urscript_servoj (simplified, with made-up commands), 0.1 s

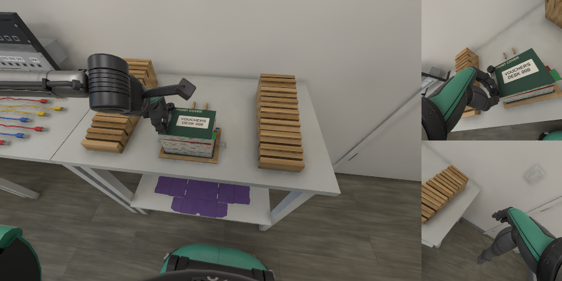R joints 117 105 -84 126 -93 76 -159, 404 -404 258, 1 1 -100, 100 0 1, 96, tips 15 -12 123, 21 106 124, 4 106 125, -13 107 122, -28 104 102. L joints 121 65 -117 139 54 -78 91, 426 189 125, -1 1 -100, -98 -22 1, 17, tips 16 -31 125, 24 -63 126, 6 -64 126, -10 -41 57, -22 -42 52. Torso joints 223. Base. Head 8 45. Camera 143 11 464, 59 10 -80, 14 -99 -2
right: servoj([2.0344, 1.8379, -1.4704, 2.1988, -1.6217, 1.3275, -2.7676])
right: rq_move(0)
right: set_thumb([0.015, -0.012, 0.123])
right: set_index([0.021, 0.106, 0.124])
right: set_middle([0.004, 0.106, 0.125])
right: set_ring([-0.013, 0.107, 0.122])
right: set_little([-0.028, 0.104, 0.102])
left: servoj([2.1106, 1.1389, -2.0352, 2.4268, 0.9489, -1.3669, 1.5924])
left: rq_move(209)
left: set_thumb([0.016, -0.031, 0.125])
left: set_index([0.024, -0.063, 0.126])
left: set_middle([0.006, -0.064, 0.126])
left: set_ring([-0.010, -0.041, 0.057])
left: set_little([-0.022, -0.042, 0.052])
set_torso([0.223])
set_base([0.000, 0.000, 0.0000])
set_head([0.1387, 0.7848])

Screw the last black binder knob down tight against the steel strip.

right: servoj([2.0340, 1.8383, -1.4708, 2.1978, -1.6221, 1.3270, -2.7687])
left: servoj([2.1090, 1.3208, -2.0402, 2.4156, 1.0281, -1.0521, 1.0133])
left: rq_move(249)
left: set_thumb([0.016, -0.051, 0.118])
left: set_index([0.023, -0.053, 0.123])
left: set_middle([0.006, -0.054, 0.122])
left: set_ring([-0.010, -0.043, 0.055])
left: set_little([-0.021, -0.041, 0.052])
set_head([0.1398, 0.7842])
